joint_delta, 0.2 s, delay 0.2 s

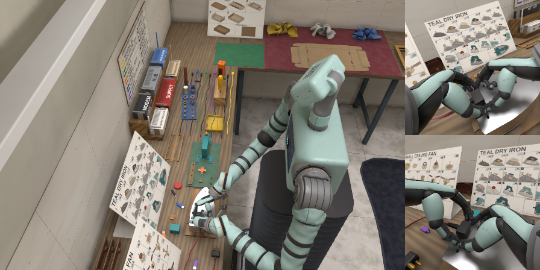R joints 18 6 -52 76 10 -31 86, 394 112 77, -1 72 -69, 100 2 0, 24, tips 13 14 105, 13 66 105, 5 37 63. L joints 5 32 -35 103 34 -49 64, 392 127 89, 0 -47 -88, -100 0 0, 44, tips 13 -11 105, 20 -67 105, 6 -67 105. Torso joints 400. Base. Camera 275 881 1487, 9 -67 -74, -99 -12 -1

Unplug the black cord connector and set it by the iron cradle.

R500500500500500500500499t500500500i500499500m500500500 L500500500500500500500490t500495500i499505500m500505500 B500500500
